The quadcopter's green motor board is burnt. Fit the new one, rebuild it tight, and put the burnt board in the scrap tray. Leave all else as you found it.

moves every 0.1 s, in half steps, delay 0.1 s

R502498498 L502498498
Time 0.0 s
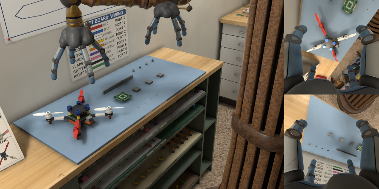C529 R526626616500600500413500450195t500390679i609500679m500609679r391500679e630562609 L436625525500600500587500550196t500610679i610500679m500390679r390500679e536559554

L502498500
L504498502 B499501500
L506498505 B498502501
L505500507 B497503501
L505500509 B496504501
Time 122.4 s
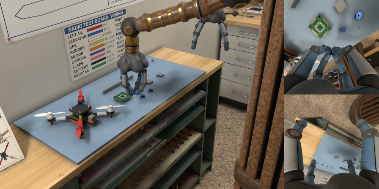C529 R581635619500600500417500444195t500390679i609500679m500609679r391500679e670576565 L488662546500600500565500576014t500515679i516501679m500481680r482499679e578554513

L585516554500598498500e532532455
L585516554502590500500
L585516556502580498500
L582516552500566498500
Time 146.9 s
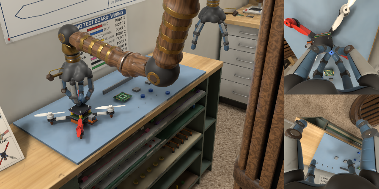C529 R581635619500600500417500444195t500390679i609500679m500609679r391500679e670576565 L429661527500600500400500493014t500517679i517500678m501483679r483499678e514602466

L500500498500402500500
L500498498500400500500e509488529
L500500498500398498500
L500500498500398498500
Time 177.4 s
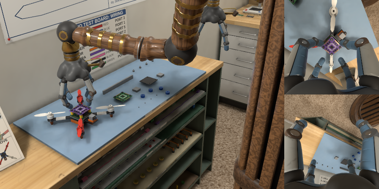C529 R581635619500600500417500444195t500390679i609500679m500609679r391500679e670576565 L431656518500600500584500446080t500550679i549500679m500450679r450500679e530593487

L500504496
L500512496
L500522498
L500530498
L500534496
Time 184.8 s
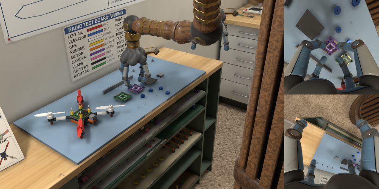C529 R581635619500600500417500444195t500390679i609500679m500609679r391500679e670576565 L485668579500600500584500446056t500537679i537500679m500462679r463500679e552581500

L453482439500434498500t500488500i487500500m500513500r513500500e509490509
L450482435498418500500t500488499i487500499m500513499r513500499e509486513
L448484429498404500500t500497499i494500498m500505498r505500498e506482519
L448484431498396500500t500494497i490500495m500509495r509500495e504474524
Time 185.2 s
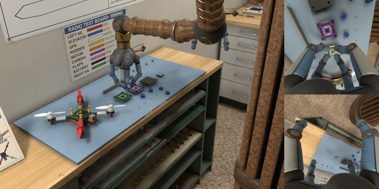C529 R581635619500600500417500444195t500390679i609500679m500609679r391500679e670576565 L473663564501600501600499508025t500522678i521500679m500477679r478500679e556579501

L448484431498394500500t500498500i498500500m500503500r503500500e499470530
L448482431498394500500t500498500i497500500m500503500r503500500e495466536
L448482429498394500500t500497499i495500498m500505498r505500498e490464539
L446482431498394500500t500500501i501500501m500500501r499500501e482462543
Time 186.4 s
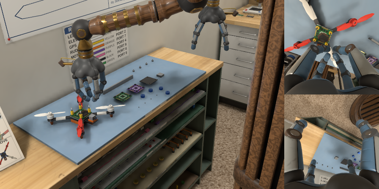C529 R581635619500600500417500444195t500390679i609500679m500609679r391500679e670576565 L442656524501600501440500580019t500520679i519500679m500481679r481500679e543558521

L486498479498482500500
L491498487
hold
hold
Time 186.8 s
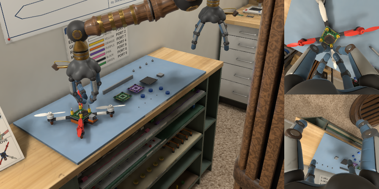C529 R581635619500600500417500444195t500390679i609500679m500609679r391500679e670576565 L439656520501600500431500572020t500520679i519500679m500481679r481500679e539557523

hold
hold
L500500496
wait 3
L498504498
L498512498
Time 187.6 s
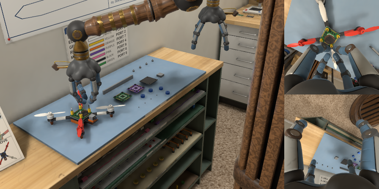C529 R581635619500600500417500444195t500390679i609500679m500609679r391500679e670576565 L439656520500600500431500572020t500520679i519500679m500481679r481500679e539557523

L500524496
L500534496
L500538496
L500536498t500497500i498500500m500502500r503500500
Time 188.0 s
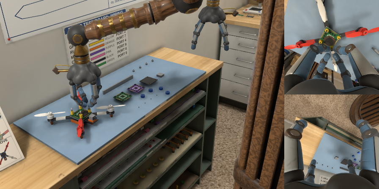C529 R581635619500600500417500444195t500390679i609500679m500609679r391500679e670576565 L439662520501600500431501572020t500520679i519500679m500481679r481500679e538560521

L498528496t500494500i495500500m500505500r505500500
L500516496r506500500
L500506498t500494500i495500500m500505500r506500500
Lt500494500i495500500m500505500r506500500
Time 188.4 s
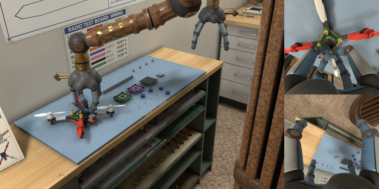C529 R581635619500600500417500444195t500390679i609500679m500609679r391500679e670576565 L439667520501600500431501572010t500515679i515500679m500485679r485500679e537562520

Lt500499499i497500500m500501500r501500499
Lt500497497i495500497m500505497r506500496
Lt500494495i491500493m500510493r510500493
Lt500491495i488500492m500513492r514500492
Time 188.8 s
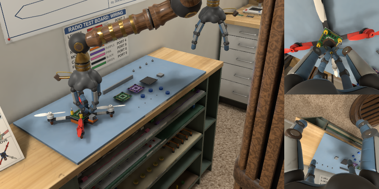C529 R581635619500600500417500444195t500390679i609500679m500609679r391500679e670576565 L439667520501600500431500572008t500513679i514500680m500486679r486500680e537562520

Lm500511493r513500493
Li489500494m500511494
hold
L500496496r512500493
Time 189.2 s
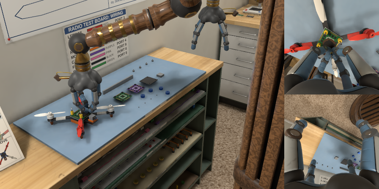C529 R581635619500600500417500444195t500390679i609500679m500609679r391500679e670576565 L439668520501600500431500572006t500512679i513500678m500487678r487500679e537562520

L500490496
L498482496
L498472498
L500460498
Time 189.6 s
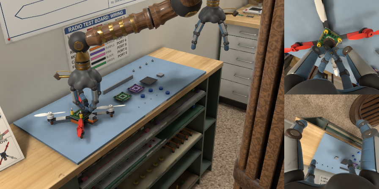C529 R581635619500600500417500444195t500390679i609500679m500609679r391500679e670576565 L439666520500600500431500572006t500512679i513500678m500487678r487500679e537561520

L502452500
L508458523500502500500
L516474548500508500500
L520498568500528500500
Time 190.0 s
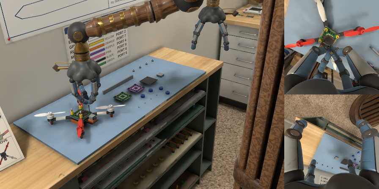C529 R581635619500600500417500444195t500390679i609500679m500609679r391500679e670576565 L440657522500600500431500573006t500512679i513500678m500487678r487500679e540557523

L523520580500548500500
L523542576500560500500
L520558564502566500500
L514564545502566500500e486538475
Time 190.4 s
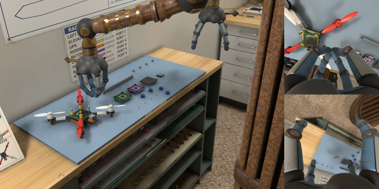C529 R581635619500600500417500444195t500390679i609500679m500609679r391500679e670576565 L445660539500600499458501591006t500512679i513500678m500487678r487500679e543560521

L510562527502560500500
L505550513504540500500
L502540500504520500500t500494497i492500496m500508496r509500496
L498524496502508500500t500498499i497500499m500503499r503500499
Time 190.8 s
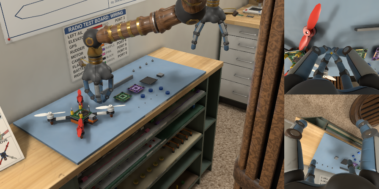C529 R581635619500600500417500444195t500390679i609500679m500609679r391500679e670576565 L447673547500600499498501600006t500512679i513500678m500487678r487500679e540567515

L498512496t500501500i501500500m500499500r499500500
L500504498t500501500
Lt500502499i502500499m500498499r498500499
Lt500502499i502500499m500498499r498500499
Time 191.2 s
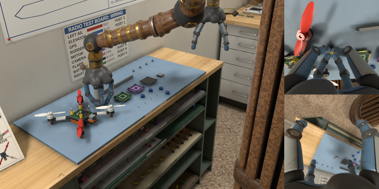C529 R581635619500600500417500444195t500390679i609500679m500609679r391500679e670576565 L447677547500600500502500600009t500514679i515500679m500485679r486500679e539569514

Lt500506500i506500500m500494500r493500500
Lr494500500
Li504500501m500496501
L500496498
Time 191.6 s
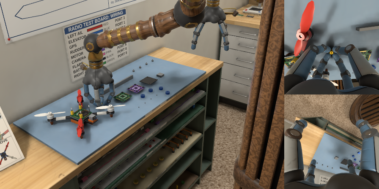C529 R581635619500600500417500444195t500390679i609500679m500609679r391500679e670576565 L447677547500600500502500600020t500520679i520500678m500480678r480500679e539569514

L500492498t500501500
L500486498t500498499i498500499m500502499r502500499
L500478496t500495498i494500497m500506497r506500497
L499462494500502500500t500499500i499500500m500501500r501500500
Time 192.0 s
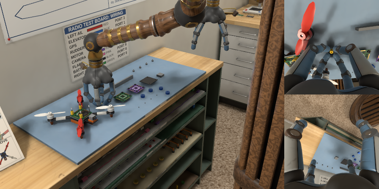C529 R581635619500600500417500444195t500390679i609500679m500609679r391500679e670576565 L448675547500600500502500600020t500519678i520500678m500480678r480500678e540568514

L493444487500504500500t500498499i496500498m500504498r504500498
L489434471500508500500t500496498i493500497m500507497r507500497
L481432450500512500500t500502501i502500501m500499501r499500501
L472442429500516498500t500503502r496500503e494498503
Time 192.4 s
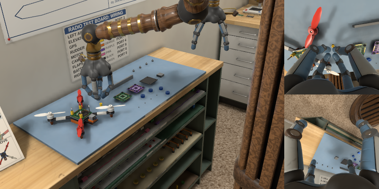C529 R581635619500600500417500444195t500390679i609500679m500609679r391500679e670576565 L446663543500600500507500600010t500515677i514500676m500486676r486500676e544566515

L464464408500520498500e480512494
L461484400500524498500e474526481
L461496402498524500500i501500501e468532475
L466500414498520500500
